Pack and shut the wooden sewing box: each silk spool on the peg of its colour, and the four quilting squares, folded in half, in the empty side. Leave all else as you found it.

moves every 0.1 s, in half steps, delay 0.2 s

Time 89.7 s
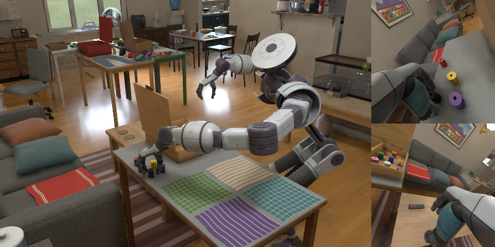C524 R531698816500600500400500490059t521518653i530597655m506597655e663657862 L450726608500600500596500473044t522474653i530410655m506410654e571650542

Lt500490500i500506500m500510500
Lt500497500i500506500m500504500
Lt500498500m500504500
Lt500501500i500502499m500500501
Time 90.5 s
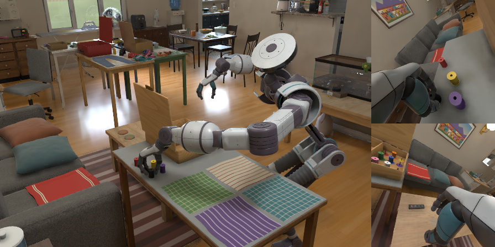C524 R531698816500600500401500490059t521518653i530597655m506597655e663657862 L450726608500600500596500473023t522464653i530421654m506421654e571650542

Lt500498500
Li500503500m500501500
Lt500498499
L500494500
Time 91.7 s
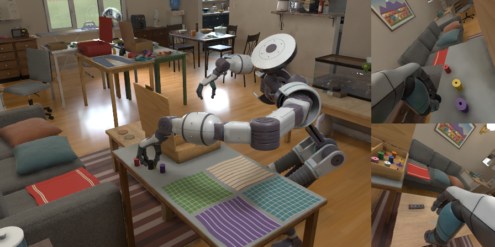C524 R531698816500600500400500490059t521518653i530597655m506597655e663657862 L451711608500600500596500473020t521463653i530423655m506423654e573645542

L574470461e575496458
L591482465t501498499e585500459
L597486482t501499499i500501499e586500461
L597492510
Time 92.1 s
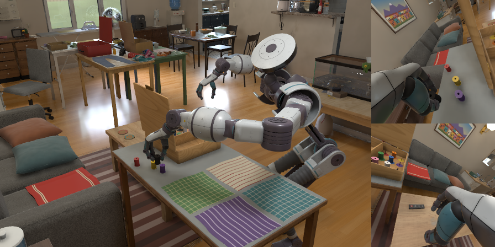C524 R531698816500600500401500490059t521518653i530597655m506597655e663657862 L465701601499600500596501473020t521464654i530423655m506423655e587643534

L590494535t500499500
L586498551501498497500t500498500
L583498558t500496500i500502500
L582498561e525498492
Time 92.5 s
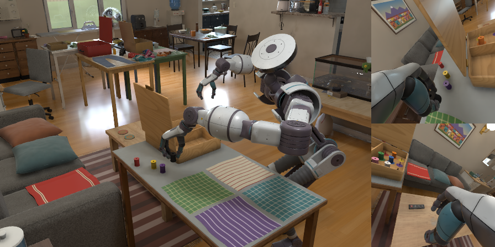C524 R531698816500600500400500490059t521518653i530597655m506597655e663657862 L482700605499600500596501473021t522464653i530423654m506423655e598644530

L582498561500498500500e522494494
L580498564t500498499e514494496
L576498569502498499500t500499499e501494502
L561500580501496497500
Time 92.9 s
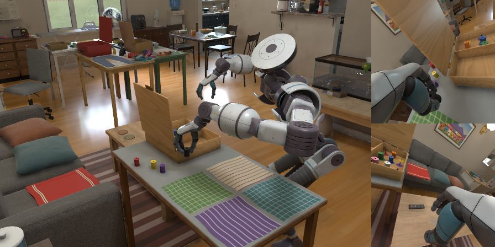C524 R531698816500600500401500490059t521518653i530597655m506597655e663657862 L500699619499600500597501475020t522463654i530423655m506423655e604644527

L545500587501492497500t500499500i500501500
L523500598502488499500
L506500601502484499500e397466547
L488500602500482500500e380456564
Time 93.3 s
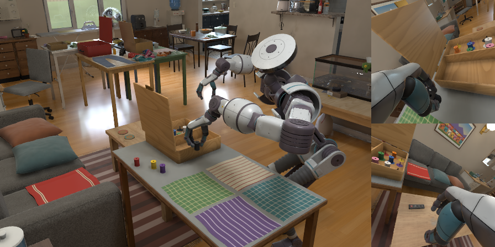C524 R531698816500600500401500490059t521518653i530597655m506597655e663657862 L510699636500600500598500480021t522464653i530423655m506423655e595641531

L479498603500482500500
L477500602500482500500
L476500600500482500500e383470590
L475498599500482500500e393468594
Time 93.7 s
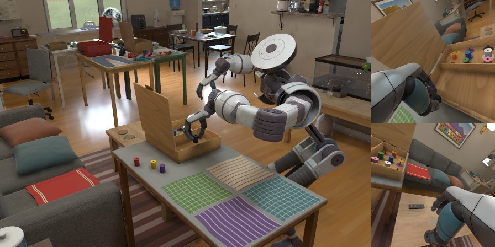C524 R531698816500600500400500490059t521518653i530597655m506597655e663657862 L507699657500600500600500493021t522464653i530423655m506423655e571634545

L476498600500482500500e398472602
L476500600500482500500e404482605
L474500601501482502500e413484607
L475502599501480502500e421482614
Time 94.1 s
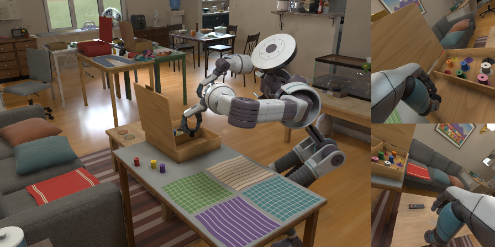C524 R531698816500600500400500490059t521518653i530597655m506597655e663657862 L503699674501600500600499504021t522464653i530423655m506423655e554629560

L475500599501478502500e428482622
L473498600500476500500
L470498599500476500500
L472500598500476500500e449496626
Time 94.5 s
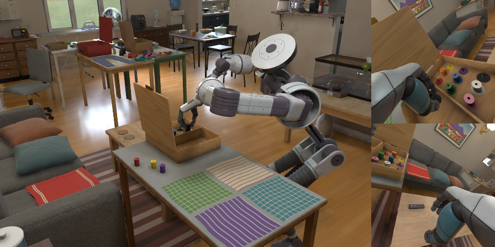C524 R531698816500600500400500490059t521518653i530597655m506597655e663657862 L497699694500600500598500519021t522464653i530423655m506423655e538626583

L472502598501476502500e458494625
L472500598499476503500
L472500598499476503500
L472500598501476502500e477506618
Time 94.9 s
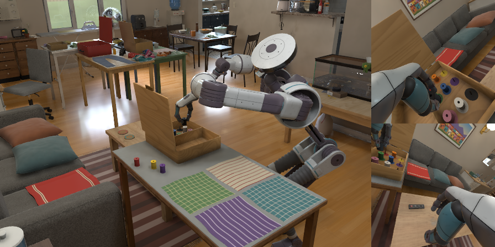C524 R531698816500600500400500490059t521518653i530597655m506597655e663657862 L491699714501600500593499536021t522464653i530423655m506423655e527625608

L472504593501478502500e484508614
L478520573500482500500e488518593
L486540550500488500500e489530564
L493548523501494502500e492526533
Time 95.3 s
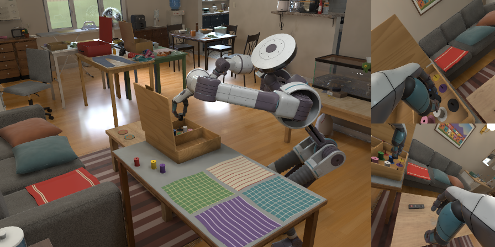C524 R531698816500600500400500490059t521518653i530597655m506597655e663657862 L485700733501600500586500551021t522464653i530423655m506423655e521626632

L497546506
L499534498
L499520498
L500510500
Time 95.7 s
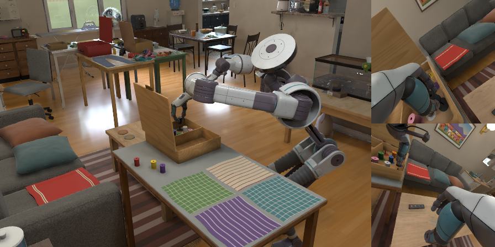C524 R531698816500600500401500490059t521518653i530597655m506597655e663657862 L484710738500600500584500554021t522464653i530423655m506423655e520633641

hold
hold
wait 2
L500502500
L500504500498500497500
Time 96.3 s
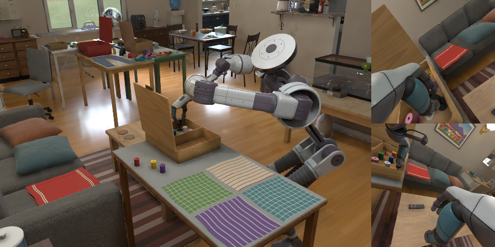C524 R531698816500600500401500490059t521518653i530597655m506597655e663657862 L484711738500600500584500554021t522464653i530423655m506423655e519633641

L500508500
L498510501496500498500
L500512500
L500510500
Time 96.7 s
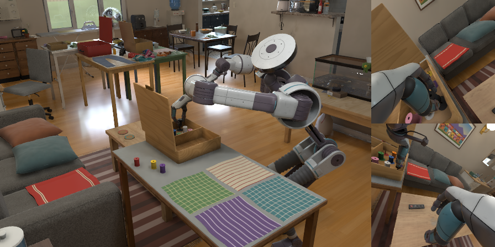C524 R531698816500600500400500490059t521518653i530597655m506597655e663657862 L484712738502600499584499554021t522464653i530423655m506423655e519634642

L500510500
L500514500
L500518500
L500520500
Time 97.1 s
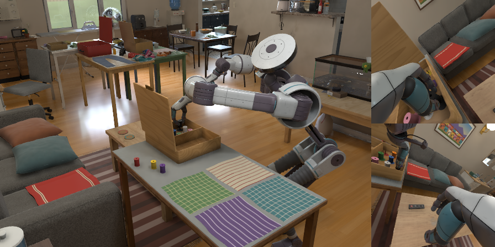C524 R531698816500600500401500490059t521518653i530597655m506597655e663657862 L484715738502600498584499554021t522464653i530423655m506423655e519636643

L500518500e496524498
L501518502
L500516500
L500510500
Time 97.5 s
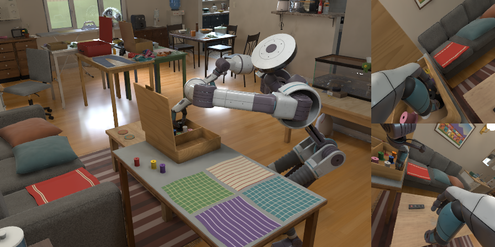C524 R531698816500600500400500490059t521518653i530597655m506597655e663657862 L484718738502600498584499554021t522464653i530423655m506423655e518640643

L500506500
hold
hold
hold
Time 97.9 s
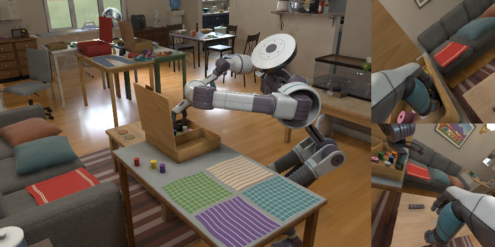C524 R531698816500600500400500490059t521518653i530597655m506597655e663657862 L484720738502600498584500554021t522464653i530423655m506423655e518641643

Lt500499500
Lt500499500i500501500
Lt500501500i500499500m500499500
hold
Lt500502500i500498500m500498500
Lt500502500i500498500m500498500
Lt500505500i500494500m500494500
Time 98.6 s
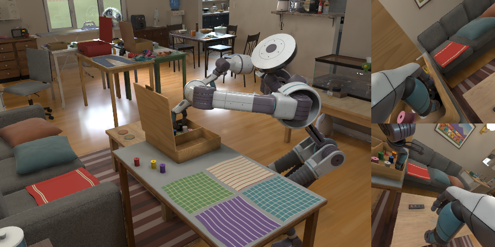C524 R531698816500600500401500490059t521518653i530597655m506597655e663657862 L484720738502600498584499554022t522465654i530422655m506422655e518641643

Lt500507500i500491500m500491500
hold
Lt500502500i500496500
hold
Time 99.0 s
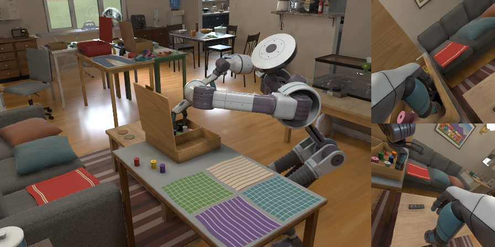C524 R531698816500600500401500490059t521518653i530597655m506597655e663657862 L484720738502600498584499554036t521471654i530414655m506415655e518641643

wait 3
L500494500
L500486500
L500470500
L502458499
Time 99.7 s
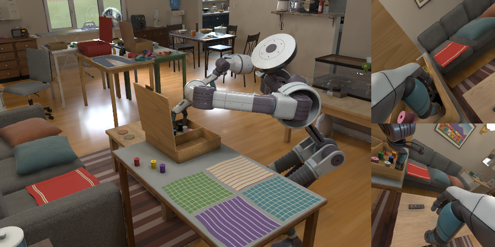C524 R531698816500600500401500490059t521518653i530597655m506597655e663657862 L484719738502600498584499554039t521471654i530412655m506412655e518640643

L502444496e506466490
L503440489e507460484
L511450463500508500500t500501500
L519468433500518500500t500500499
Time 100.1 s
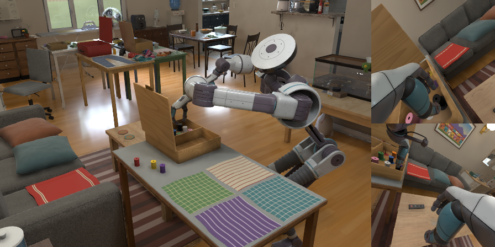C524 R531698816500600500401500490059t521518653i530597655m506597655e663657862 L484709737502600498584500554039t521471654i530412655m506412655e519634641

L526484410502526499500t500501500m500499500e515480384
L526492403503526501500
L528496402502526499500t500501500i500499499
L529500404500526500500t500501500e532500374
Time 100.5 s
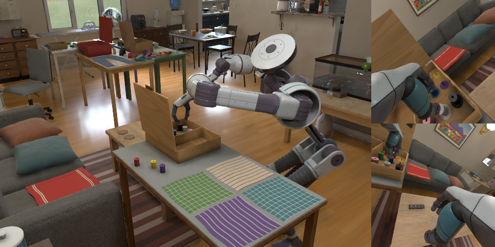C524 R531698816500600500401500490059t521518653i530597655m506597655e663658862 L488704724501600499591500543040t521472653i530412655m506412655e521631627

L529498404500526500500m500499500e541496376
L529496404500524500500t500501500i500499500e547496379
L528496402500524500500e555500377
L528498402502526499500t500501500i500499501m500499500e565504378
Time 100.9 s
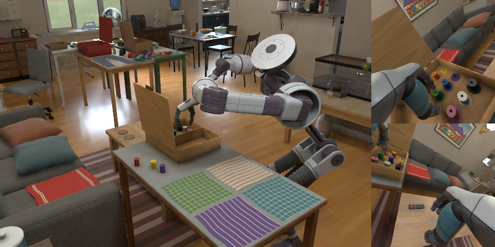C524 R531698816500600500401500490059t521518653i530597655m506597655e663657862 L495703702500600499597500523042t521473653i530411654m506411655e530630595

L528500402501528497500e575508375
L528498402499528498500t500501500i500499500e581516378
L526496403500528500500e590518382
L526498403500528500500e600516385
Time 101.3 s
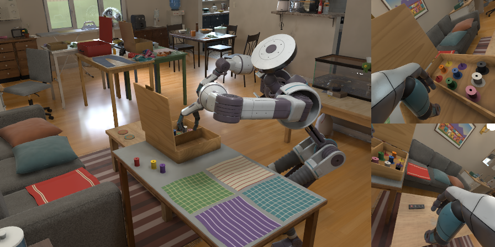C524 R531699816500600500401500490059t521518653i530597655m506597655e663658862 L500703685500600500600500507043t521474653i530410655m506410655e540631576

L527502400499530498500m500499500e609522389
L527502400499530498500t500501500i499499500e615526400
L526500403501530497500e622526404
L526502403501530497500i500499500e626532414
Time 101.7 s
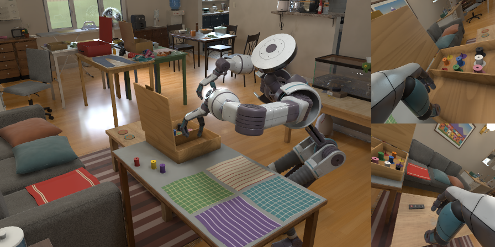C524 R531698816500600500401500490059t521518653i530597655m506597655e663657862 L506703665499600500599501486044t521474653i530410655m506410655e560634553

L525498401499532498500e629530424
L523502401499532498500t500501500m500499500e628532434
L513500404500532500500e617532450
L501502407500532500500e600526464
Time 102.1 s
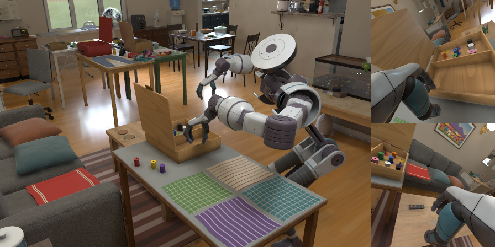C524 R531698816500600500401500490059t521518653i530597655m506597655e663657862 L511703646500600500593500464045t521475653i530409655m506409655e586640535

L486502413499532498500
L468502419499532498500i500499500
L453504428499534498500
L437504433499534498500
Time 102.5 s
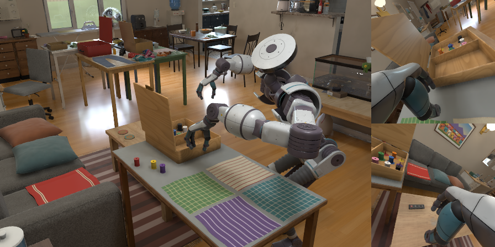C524 R531698816500600500401500490059t521518653i530597655m506597655e663657862 L511703627500600500583501444047t521475653i530409655m506408655e606646527

L428504438499534498500
L422506439499534498500
L421504445498532501500e446494515
L422504451498532501500t501501500
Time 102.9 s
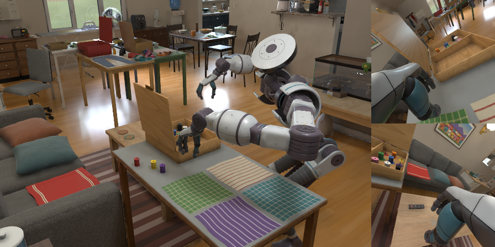C524 R531698816500600500400500490059t521518653i530597655m506597655e663657862 L496704612500600501565500424047t521475653i530408655m506408655e604648527

L424502466498532501500
L424504485500532500500
L418506511498526501500e406498542
Re500498500 L416508535497520499500e406492549
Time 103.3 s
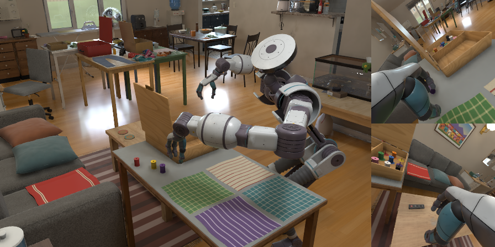C524 R531698816500600500401500490059t521518653i530597655m506597655e663658862 L480704605500600501547501412048t522476653i530408655m506408655e590648532

L422508557497516499500e406494553
L431504571498514501500e411498555
L436510577498512501500e415504557
L438508576499512503500e421504558
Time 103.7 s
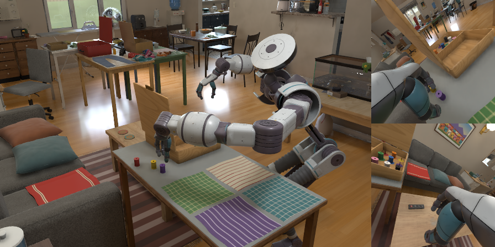C524 R531698816500600500400500490059t521518653i530597655m506597655e663657862 L466706613501600500536500407048t522476653i530408655m506408655e575647540

L446520567501510502500e434506553
L459536552501508502500
L476552530
L491556512m500501499
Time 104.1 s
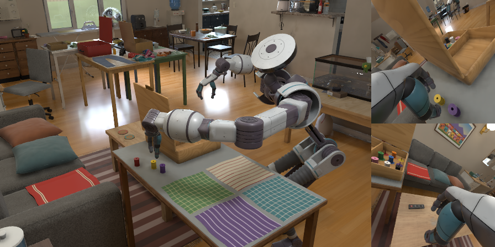C524 R531698816500600500400500490059t521518653i530597655m506597655e663657862 L453710628501600500528500404048t522476653i530408655m506408655e557649554

L500552500t500499500i500501500
L502544499i500502500m500501500e500512500
L500534500t500497500m500501500e498508501
L500528500t500499500m500500501
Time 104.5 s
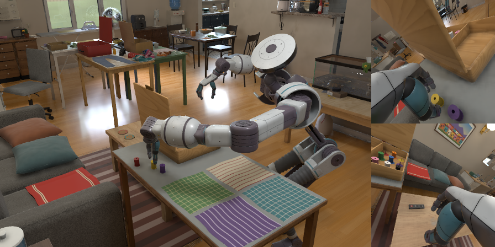C524 R531698816500600500401500490059t521518653i530597655m506597655e663657862 L452719629500600500528500404047t522476653i530408655m506409654e555653555

L500522500
L499512498
Lm500500499
hold
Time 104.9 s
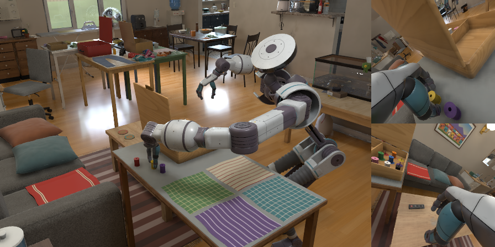C524 R531698816500600500401500490059t521518653i530597655m506597655e663658862 L452725629500600500528500404045t522475653i530410655m506409655e555655555

hold
L497500499t500499500
L495500496t500497500i500502500m500501500
Lt500499500i500501500
Lt500499500m500500501
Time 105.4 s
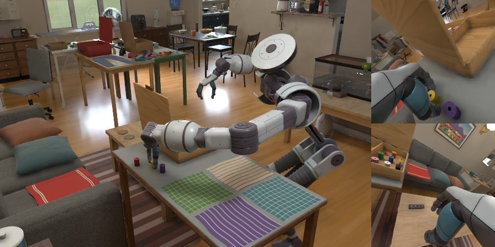C524 R531698816500600500400500490059t521518653i530597655m506597655e663657862 L452725629500600500528500404045t522474653i530410655m506409654e554656555

Lt500497499i500502499m500501500
Lt499500500i499500500m500499500
Li500500501m500501500
Lt499499500i500502500m500503500
Lt500494500i500506500m500507500
Lt500491500i500506500m500510500
